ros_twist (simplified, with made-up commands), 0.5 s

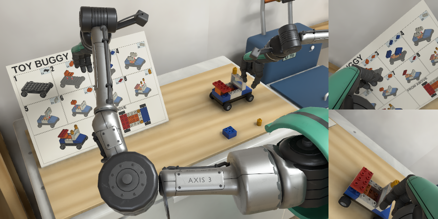R 520 -69 124, 2 2 -100, 100 3 3, 13, tips 15 27 124, 15 67 126, 7 43 71, -10 40 65, -21 39 59. L 541 407 284, 0 0 -100, -100 0 0, 96, tips 15 12 123, 21 -106 124, 4 -106 125, -13 -107 122, -28 -104 102. Base. Camera -209 610 759, 71 -36 -61, -47 -88 -3

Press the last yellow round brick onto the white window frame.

right_twist: {linear: {x: -0.155, y: 0.028, z: -0.113}, angular: {x: 0.00, y: 0.02, z: -0.01}}
right_gripper: {position: 0.013}
right_thumb: {thumb_x: 0.000, thumb_y: 0.000, thumb_z: 0.000}
right_index: {index_x: 0.000, index_y: 0.000, index_z: 0.000}
right_middle: {middle_x: -0.002, middle_y: 0.000, middle_z: 0.003}
right_ring: {ring_x: 0.000, ring_y: 0.000, ring_z: 0.000}
right_little: {little_x: 0.000, little_y: 0.000, little_z: 0.000}
left_twist: {linear: {x: 0.000, y: 0.000, z: 0.000}, angular: {x: 0.00, y: 0.00, z: 0.00}}
left_gripper: {position: 0.096}
left_thumb: {thumb_x: 0.000, thumb_y: 0.000, thumb_z: 0.000}
left_index: {index_x: 0.000, index_y: 0.000, index_z: 0.000}
left_middle: {middle_x: 0.000, middle_y: 0.000, middle_z: 0.000}
left_ring: {ring_x: 0.000, ring_y: 0.000, ring_z: 0.000}
left_little: {little_x: 0.000, little_y: 0.000, little_z: 0.000}
cmd_vel: {linear: {x: 0.000, y: 0.000}, angular: {z: 0.000}}
